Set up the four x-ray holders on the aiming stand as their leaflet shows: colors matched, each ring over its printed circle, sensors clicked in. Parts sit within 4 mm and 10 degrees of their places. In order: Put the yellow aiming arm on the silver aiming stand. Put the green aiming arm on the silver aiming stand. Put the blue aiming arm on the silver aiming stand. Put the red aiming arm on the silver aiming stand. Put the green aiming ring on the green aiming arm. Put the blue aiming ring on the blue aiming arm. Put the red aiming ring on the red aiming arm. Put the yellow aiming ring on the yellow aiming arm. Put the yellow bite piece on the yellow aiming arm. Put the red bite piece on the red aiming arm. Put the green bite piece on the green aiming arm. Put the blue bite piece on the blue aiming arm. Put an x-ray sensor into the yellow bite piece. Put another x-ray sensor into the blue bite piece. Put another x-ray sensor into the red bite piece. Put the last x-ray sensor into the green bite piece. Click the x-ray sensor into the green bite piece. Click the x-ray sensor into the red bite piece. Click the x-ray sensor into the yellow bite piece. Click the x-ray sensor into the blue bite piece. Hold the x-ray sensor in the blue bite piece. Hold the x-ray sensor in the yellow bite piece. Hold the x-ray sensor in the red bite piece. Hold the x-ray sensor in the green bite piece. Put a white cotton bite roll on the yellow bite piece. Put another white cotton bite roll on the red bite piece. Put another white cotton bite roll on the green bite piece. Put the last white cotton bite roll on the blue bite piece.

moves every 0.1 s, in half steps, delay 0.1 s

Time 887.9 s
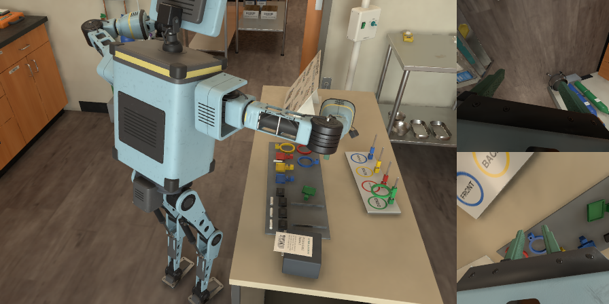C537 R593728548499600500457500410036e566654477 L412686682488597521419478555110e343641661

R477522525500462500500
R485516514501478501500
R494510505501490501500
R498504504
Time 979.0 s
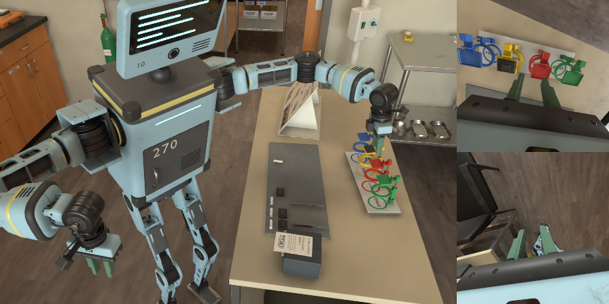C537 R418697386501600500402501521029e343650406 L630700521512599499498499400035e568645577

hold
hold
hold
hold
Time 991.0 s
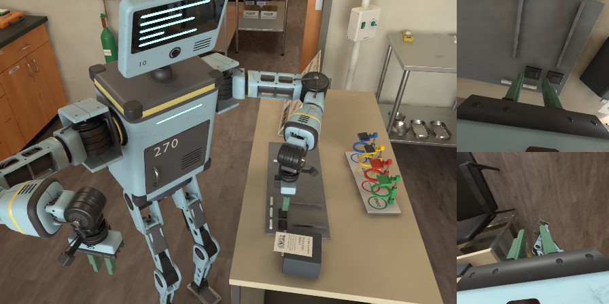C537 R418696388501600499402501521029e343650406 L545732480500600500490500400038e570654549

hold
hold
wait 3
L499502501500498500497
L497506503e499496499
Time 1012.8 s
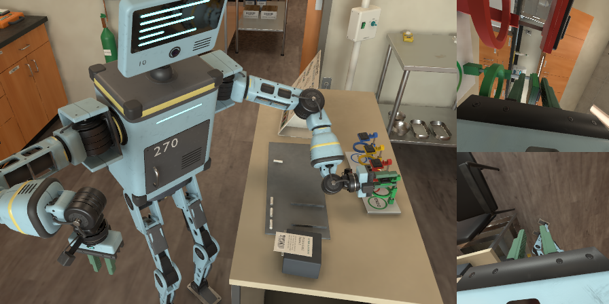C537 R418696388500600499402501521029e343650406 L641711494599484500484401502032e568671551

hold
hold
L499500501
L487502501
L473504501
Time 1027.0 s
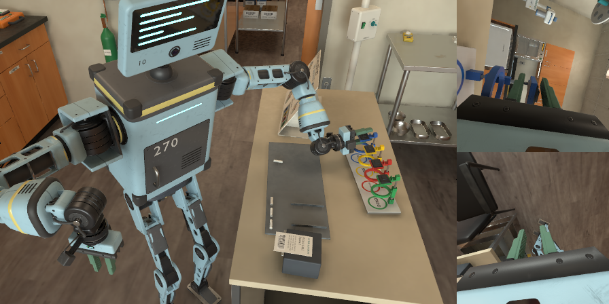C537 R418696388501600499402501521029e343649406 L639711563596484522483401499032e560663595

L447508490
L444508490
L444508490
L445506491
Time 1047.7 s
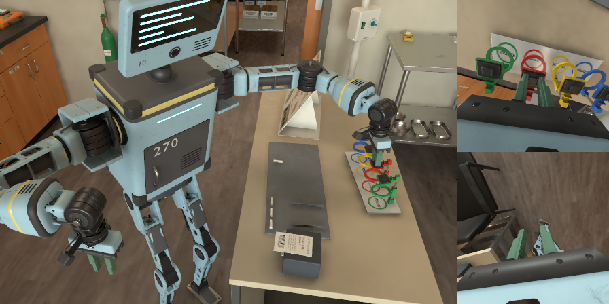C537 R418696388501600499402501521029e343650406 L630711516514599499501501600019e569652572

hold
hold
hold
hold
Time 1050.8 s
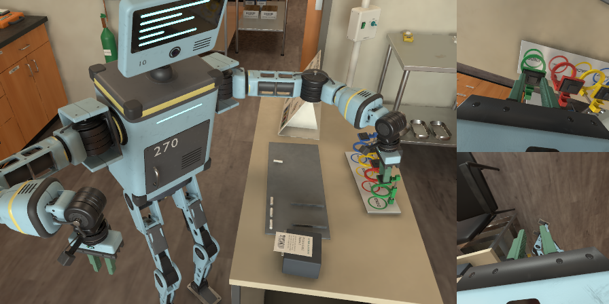C537 R418696388501600499402501521029e343650406 L630711494514599499500501600030e570652552

hold
L500500500500500500497
hold
L500500500500500500497
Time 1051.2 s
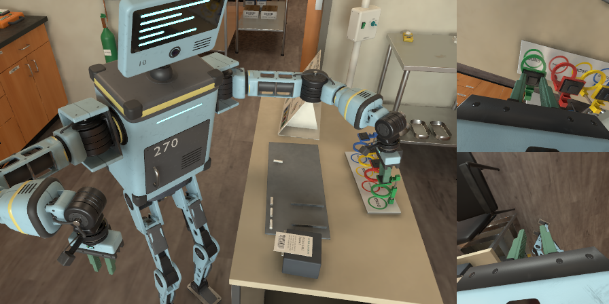C537 R418696388501600499402501521029e343650406 L630711494514599499500501600027e570652552

hold
L500500500500500500497
hold
L500500500500500500497
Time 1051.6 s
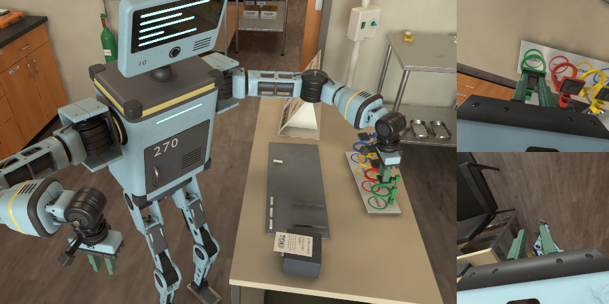C537 R418696388501600499402501521029e343650406 L630711494514599499500501600021e570652552

hold
L500500500500500500497
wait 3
L500498500500500503500
L503496500501500507500
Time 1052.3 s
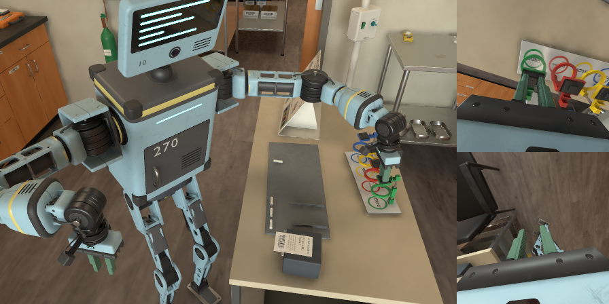C537 R418696388501600499402501521029e343650406 L630711494514599499500501600019e570652552

L504496499501500510500
L501494499501500513500
L501494499501500513500
hold
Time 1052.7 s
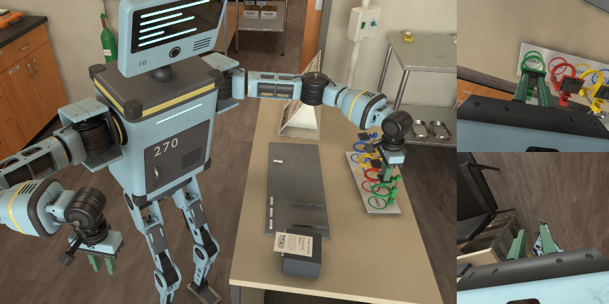C537 R418696388501600499402501521029e343650406 L630710494506600500500500600019e570652547

L500498500501500504500
hold
hold
hold
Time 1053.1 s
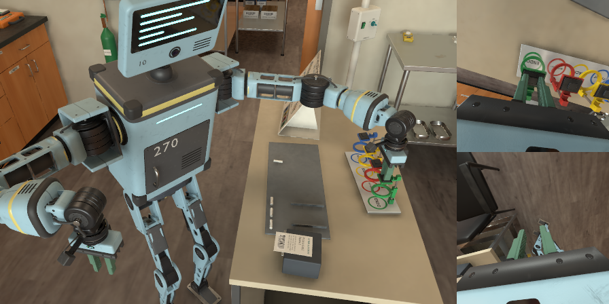C537 R418696388501600499402501521029e343650406 L630710494502600500500500600019e569652543

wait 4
L500502500500500497500
L500504500500500492500
L499506501499500487500
L496506501499500487500
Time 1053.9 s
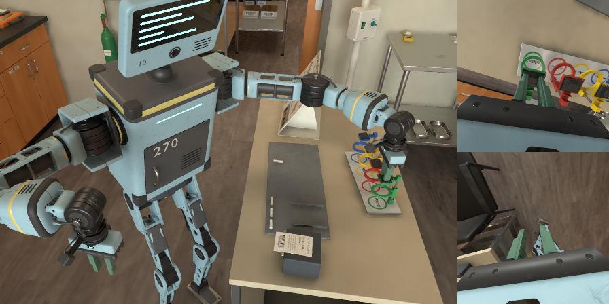C537 R418696388501600499402501521029e343650406 L630710494505600500500500600019e570653545

L497506500500500489500
L499504499500500492500
hold
hold
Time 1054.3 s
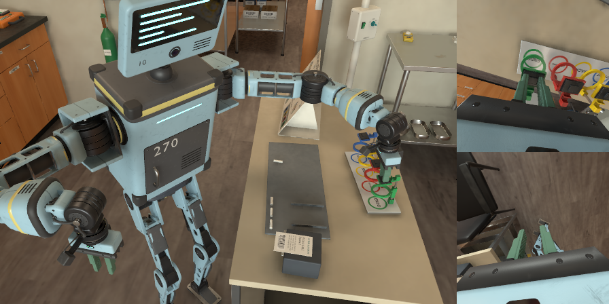C537 R418696388501600499402501521029e343650406 L630711494514599500500500600019e570653551

L500500500500500500511
hold
hold
hold
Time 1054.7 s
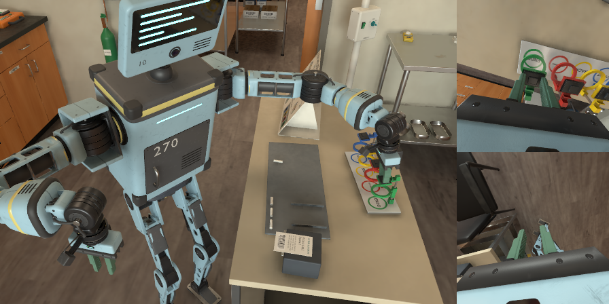C537 R418696388501600499402501521029e343650406 L630711494515599500500500600030e570653551

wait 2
L500486500e500486500
L499470501500502500500
L489462500500510500500
L476468501501524501500
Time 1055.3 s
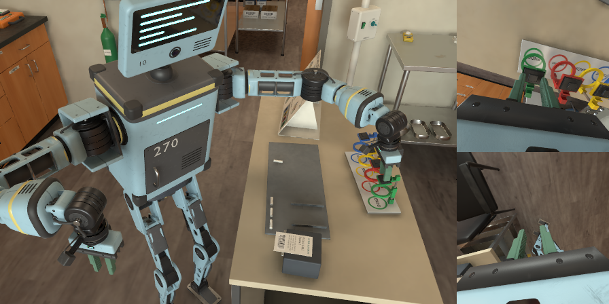C537 R418696388501600499402501521029e343650406 L630708494515599500500500600030e570650551

L450482500500546503500
L428496499501568504500
L416510502501580504500
L412518500501584504504e496502551
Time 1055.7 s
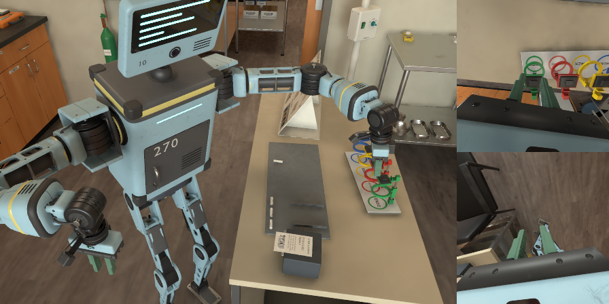C537 R418696388501600499402501521029e343650406 L620704493513599496533499595030e570649560

L409522500503586506500
L409522500503588506507
L408528502504588504500
L409528503503586503503
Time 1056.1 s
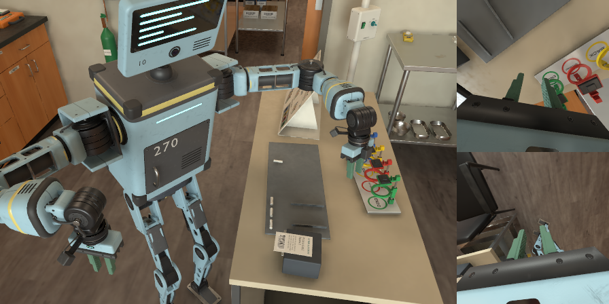C537 R418696388501600499402501521029e343650406 L601708493506599492583500556037e570650570

L409528503503586503500e498504516
L412528503504586502503
L409530503504586502500
L412530503503584500503
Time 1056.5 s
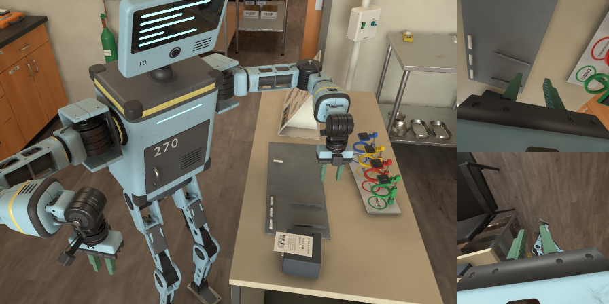C537 R418696388500600499402501521029e343650406 L582714494500600493600499494043e569652573

L414532505503586500500
L414534505504586499500e502506484
L414534505503586497500e503504480
L415532503501586499500e503508477
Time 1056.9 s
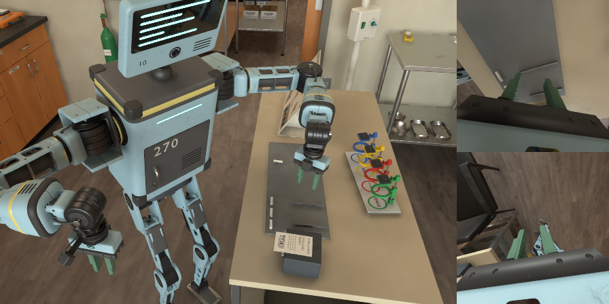C537 R418696388501600499402501521029e343650406 L562721494498600497576500435046e569654572

L414536505501584499500e504516469
L419534502500580497500e504514466
L431534502500570497500
L446526501501556499500
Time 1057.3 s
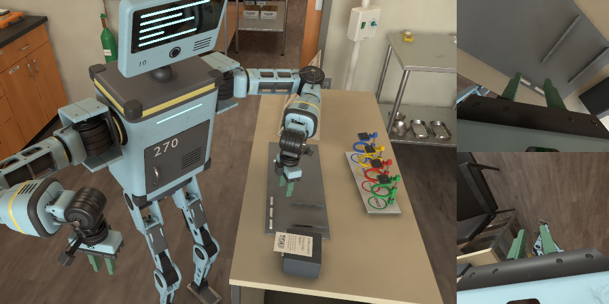C537 R418696388500600499402501521029e343650406 L544729495499600500522500402046e570657566

L463520502500538500500
L477516502500520500500
L490508501500508500500
L497502500500504500500
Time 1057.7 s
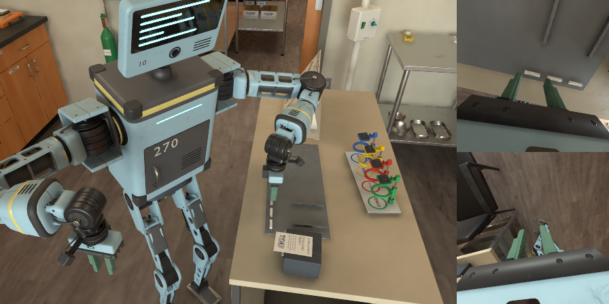C537 R418696388501600499402501521029e343650406 L535734495500600500492500400046e570659561

hold
hold
hold
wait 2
L500504500
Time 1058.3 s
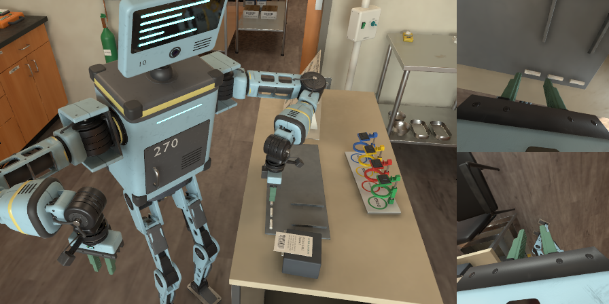C537 R418696388501600499402501521029e343650406 L535734495500600500490500401046e570659560

L503508500
L503516500499498501500
L501524501
L500530503
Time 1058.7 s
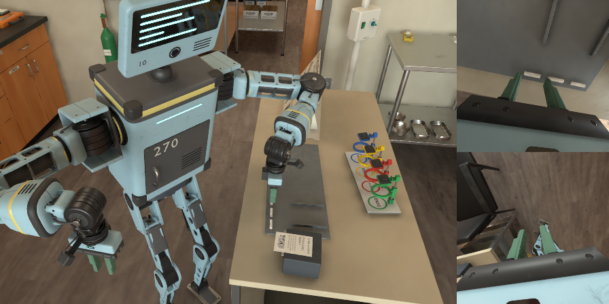C537 R418696388501600499402501521029e343650406 L535736495500600500491500400046e570660561

L500530500
L500524500
L500516500
hold
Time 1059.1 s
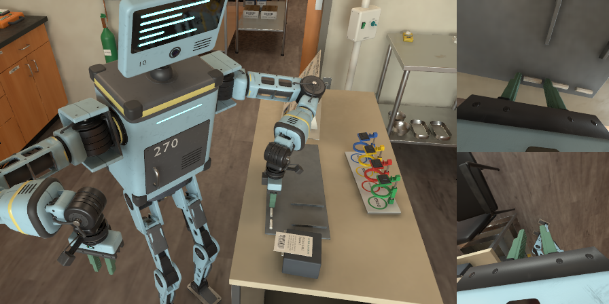C537 R418696388501600499402501521029e343650406 L536742495500600500491500400046e570663560

hold
L500500500500500500460
L500500500500500500460
L500500500500500500460
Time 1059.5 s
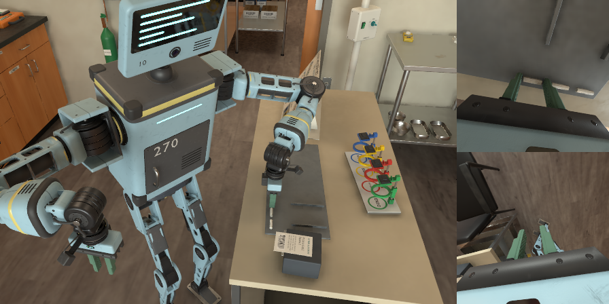C537 R418696388501600499402501521029e343650406 L535743495500600500491500400038e570664560

L500500500500500500490
L500500500500500500490
L500500500500500500490
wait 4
L500486500
L501468501
L508450503
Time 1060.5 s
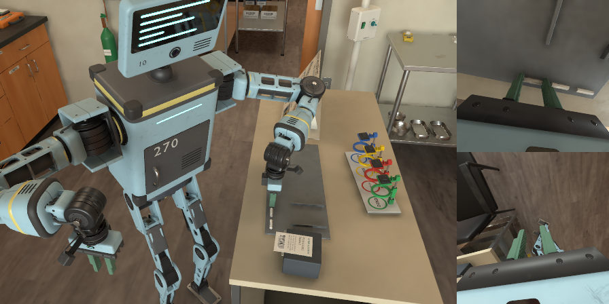C537 R418696388500600499402501521029e343650406 L535742495500600500491500400037e570663560

L521440508500500497500e501464524
L550434518500498497500e497458547
L578436531500498497500
L594446538500498497500
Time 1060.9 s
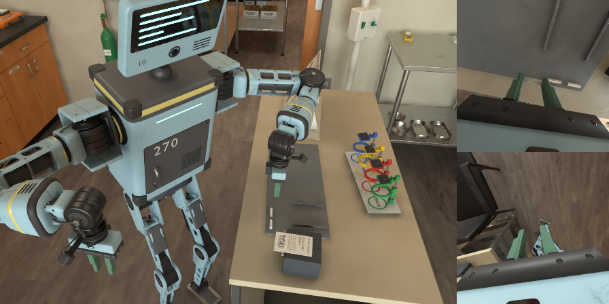C537 R418696388501600499402501521029e343649406 L541729497501600499491499400037e570656567

L601452540500498494500
L605458541500496494500
L605464541
L606466540500498494500
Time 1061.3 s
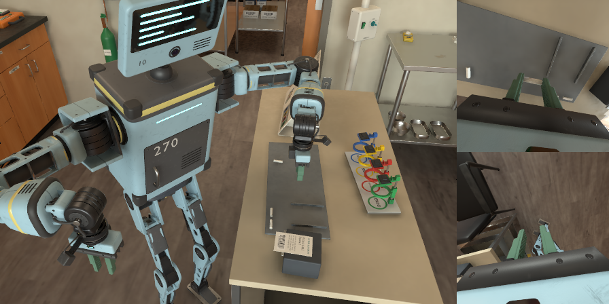C537 R418696388501600499402501521029e343650406 L562718506504600499493499400037e566652583

L608468541500498494500
L609472543500496494500
L609472543500496494500
L608474541500498494500e495490510
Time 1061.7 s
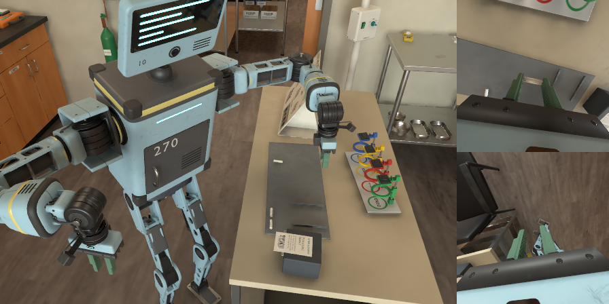C537 R418696388501600499402501521029e343650406 L586711516506600499495500400037e563651591

L609476543502498493500
L609480543500496492500
L612482543
L612486543500498494500
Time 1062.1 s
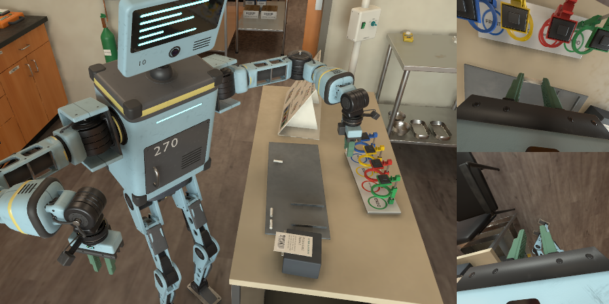C537 R418696388501600499402501521029e343650406 L609706526510599500497500400037e563650591

L604490540502498493500
L591496535502498493500
L571502526500498494500e512494469
L545508515
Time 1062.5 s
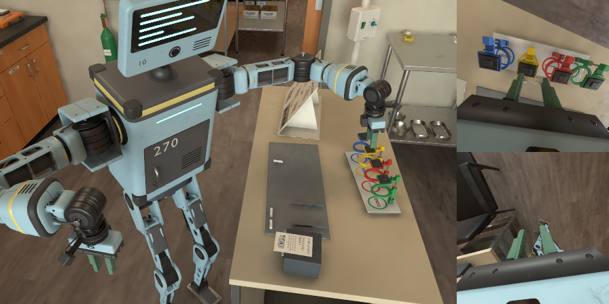C537 R418696388501600499402501521029e343650406 L631703535513599500499500400037e565650585

L524510508
L511508503
hold
hold
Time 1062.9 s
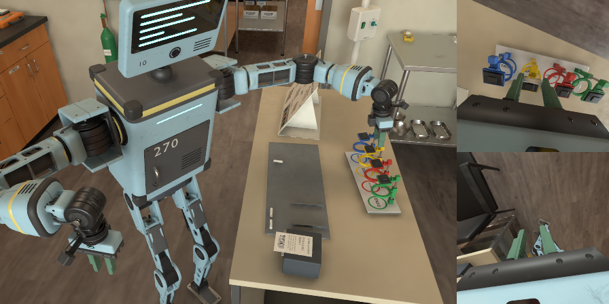C537 R418696388501600499402501521029e343650406 L638705538514599500499500400037e567649582

hold
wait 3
L503506500500498500500
L506510500
L506512500
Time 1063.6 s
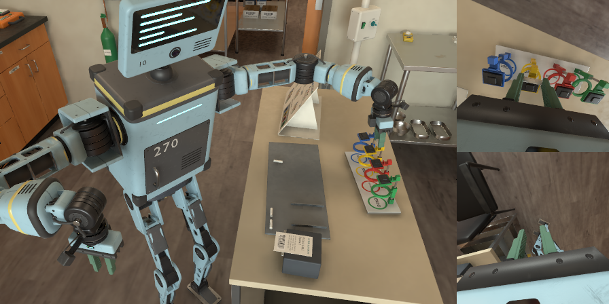C537 R418696388501600499402501521029e343650406 L638706538514599500500500400037e567649582

L503512500
L503512500
L503512500
L501514499
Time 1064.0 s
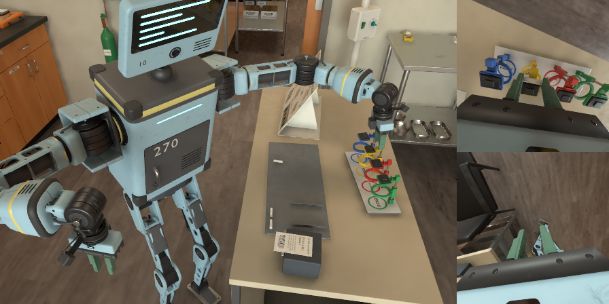C537 R418696388501600499402501521029e343650406 L639708538514599500500500400037e567650581

L501514499
L503510500
L503506500
L500504500
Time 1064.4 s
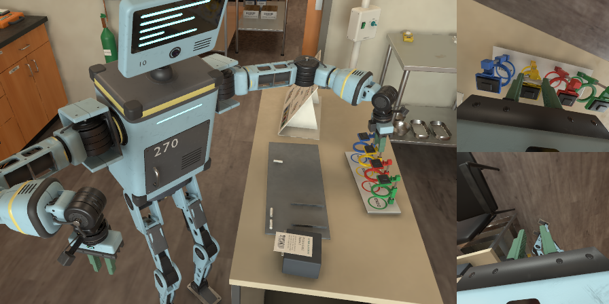C537 R418696388501600499402501521029e343650406 L639711538514599500500500400037e567651580

hold
hold
hold
L500500500500500500513
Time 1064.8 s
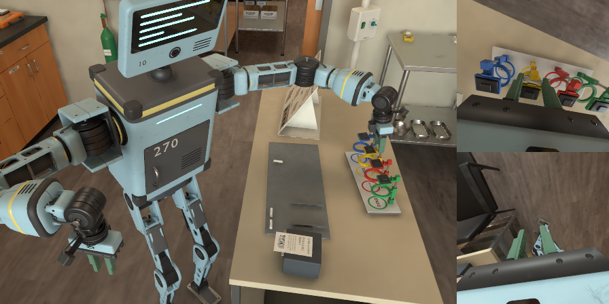C537 R418696388501600499402501521029e343650406 L639711538515599500500500400037e567651580

hold
hold
L500500500
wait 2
L500486500
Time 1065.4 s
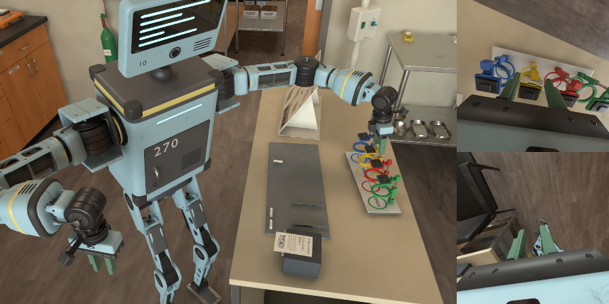C537 R418696388501600499402501521029e343650406 L639711538515599500500500400050e567651580

L499472499
L492460494
L478456488
L450466473500500503500
